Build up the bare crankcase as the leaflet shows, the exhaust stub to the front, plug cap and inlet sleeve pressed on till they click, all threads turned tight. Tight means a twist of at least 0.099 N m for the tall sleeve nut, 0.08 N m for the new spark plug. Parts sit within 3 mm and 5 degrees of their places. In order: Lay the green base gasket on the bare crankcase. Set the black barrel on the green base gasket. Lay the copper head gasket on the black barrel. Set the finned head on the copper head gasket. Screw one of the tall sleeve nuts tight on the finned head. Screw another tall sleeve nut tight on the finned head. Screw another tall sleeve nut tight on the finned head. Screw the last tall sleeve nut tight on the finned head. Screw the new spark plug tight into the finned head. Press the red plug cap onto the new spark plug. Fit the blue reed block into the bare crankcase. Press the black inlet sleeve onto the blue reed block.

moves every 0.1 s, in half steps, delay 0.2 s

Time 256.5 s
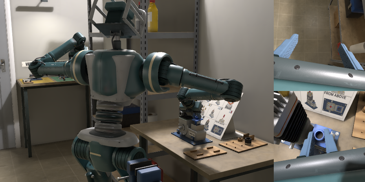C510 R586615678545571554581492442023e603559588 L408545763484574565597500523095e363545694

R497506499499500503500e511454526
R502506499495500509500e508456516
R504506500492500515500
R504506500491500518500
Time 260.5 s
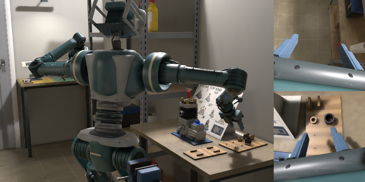C510 R637624653549578539563500422052e599544566 L408545763484574565597500523095e363545694

R533536504501508497500
R515518504
hold
hold
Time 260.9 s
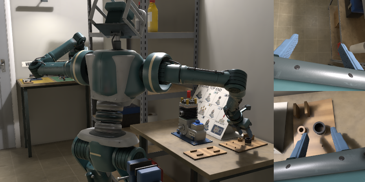C510 R647633653552577537558500418052e602546574 L408545763484574565597500523095e363545694

hold
R500500500
R504506503
R508518507
R514530511501500502492
R518538514
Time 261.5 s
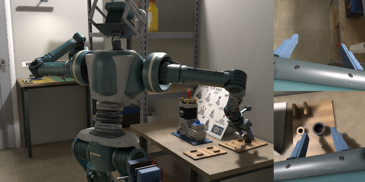C510 R648634654553577537557500418052e602547575 L408545763484574565597500523095e363545694

R518536514
R514530511
R511520508
hold
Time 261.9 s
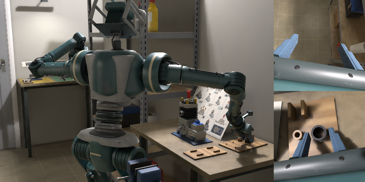C510 R651642656552577537558500418044e604550581 L408545763484574565597500523095e363545694

hold
R499500498500500500475
hold
hold
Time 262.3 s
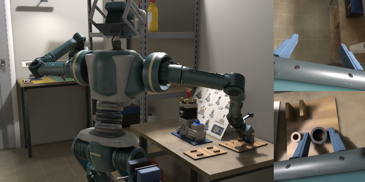C510 R652644657552577537557500418044e604552584 L408545763484574565597500523095e363545694

hold
hold
hold
R498478501
R495452503500496500500
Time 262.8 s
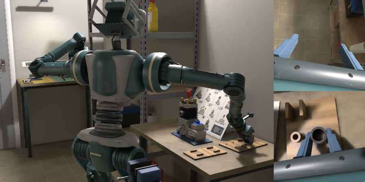C510 R652644657552577537558500418033e604552583 L408545763484574565597500523095e363545694

R478426509498488501500
R454416516498480501500
R428418526498474501500
R409430533499472503500
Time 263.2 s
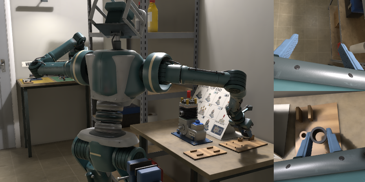C510 R649632658550577539562500422033e603548579 L408545763484574565597500523095e363545694

R400444538499472503500
R394456539499474503500e499490494
R391464540500474500500e503490505
R389472541500472500500e505496515
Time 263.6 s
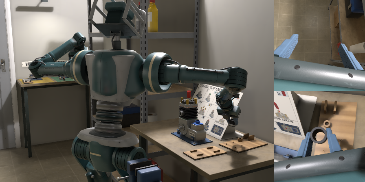C510 R629618665540578548577500436033e601544571 L408545763484574565597500523095e363545694

R386478540500472500500e509498522
R386482540503474501500e510502529
R393488537503476501500e511502537
R407498532502478499500e512502543
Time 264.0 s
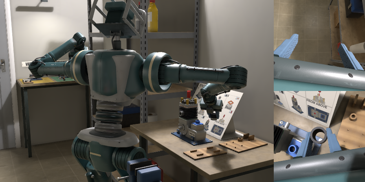C510 R602612675528578556589500454033e603543575 L408545763484574565597500523095e363545694

R437510522502484499500
R466520512
R487514504501496502500
hold
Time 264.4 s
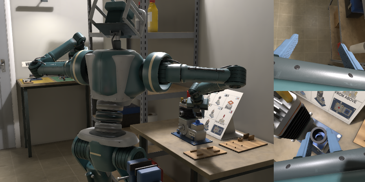C510 R588612679522577559594500465033e604543582 L408545763484574565597500523095e362545694

hold
hold
R500502500
R502506499501500497500
R502510499500500496500
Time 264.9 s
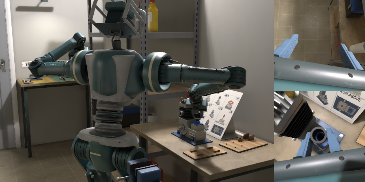C510 R587614680521577560594501466033e605544583 L408545763484574565597500523095e362545694

R502510499500500496500
R500510500
R500512500
R500512500
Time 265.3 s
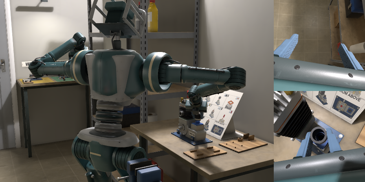C510 R587615680523577560594499466033e605545584 L408545763484574565597500523095e362545694

R500512500
R500512500
hold
R500502500
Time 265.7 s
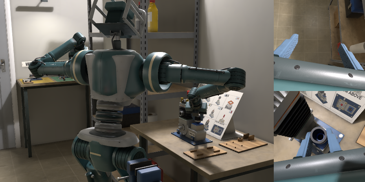C510 R587618679523577560594498466033e605546584 L408545763484574565597500523095e362545694

hold
hold
R500508500
R500514500
R500518500
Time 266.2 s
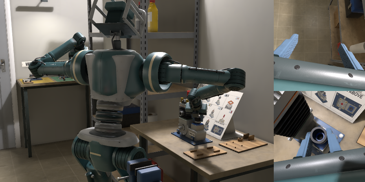C510 R587619680523577560594498466033e605546585 L408545763484574565597500523095e362545694

R499524498
R501532497
R501538497
R501538497
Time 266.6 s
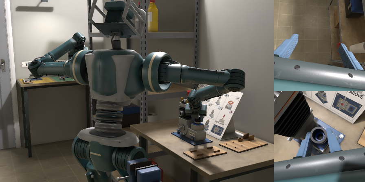C510 R587620680524575561594498466033e605547585 L407545763485574566597500523095e362545694

hold
hold
R501526497
R501516497
R501504497
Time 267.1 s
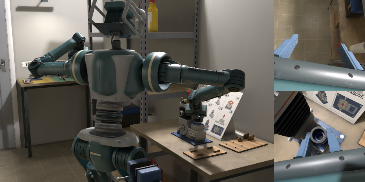C510 R587620680523574563594499466033e605547584 L407545763485574566597500523095e362545694

R499496498
R499494498
hold
hold
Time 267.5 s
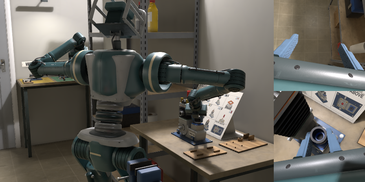C510 R587620680523576560594499466033e605547584 L408545763484574565597500523095e362545694

hold
hold
R499504498
R500506500500500500518
R502506499
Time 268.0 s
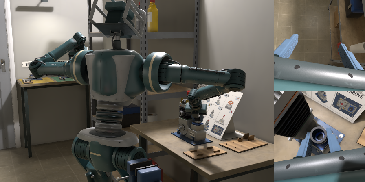C510 R587619680523576560594498466033e605547584 L408545763484574565597500523095e363545694

hold
R500502500
R499498498e502490504
R496482491e500484491
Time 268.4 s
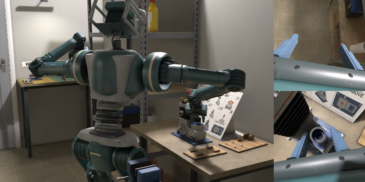C510 R587620679523576560594498466051e605547584 L408545763484574565597500523095e363545694

R492462484e495488476
R491442473498504501500e492484461
R495428462500512500500
R515430444500532500500
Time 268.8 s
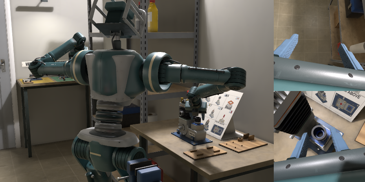C510 R586614677523577560594498465051e604545582 L408545763484574565597500523095e363545694

R539440425500552500500
R557456416503560501500
R566474421504558500500
R558492436504546498500
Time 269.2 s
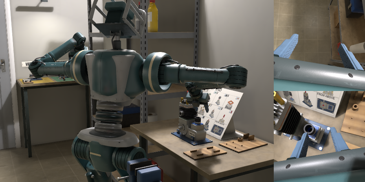C510 R591600664539576552581499442051e601542570 L408545763484574565597500523095e363545694

R541506456503534496500
R520506477501518497500
R507502492
hold
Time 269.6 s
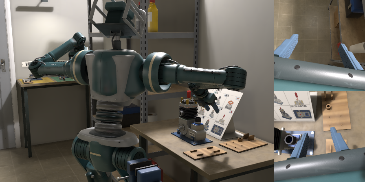C510 R602599652554575540559500420051e597542561 L408545763484574565597500523095e363545694

hold
hold
hold
hold
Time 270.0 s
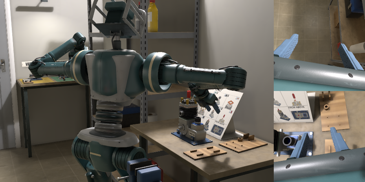C510 R602599651554575539559500419051e596542560 L408545763484574565597500523095e363545694

hold
hold
hold
hold
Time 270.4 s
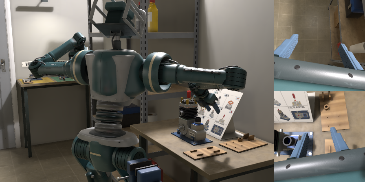C510 R602599651554575539559499419051e596542560 L408545763484574565597500523095e363545694

done
